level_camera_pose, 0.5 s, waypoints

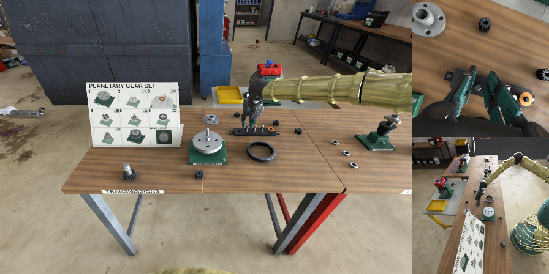R 212 530 756, -1 93 36, 100 0 2, 26. Base. Camera 1448, 0 64 77, 100 0 0
R553633439499593536600500502026 B500500500

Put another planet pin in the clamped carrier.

R553636439500593537600500502026
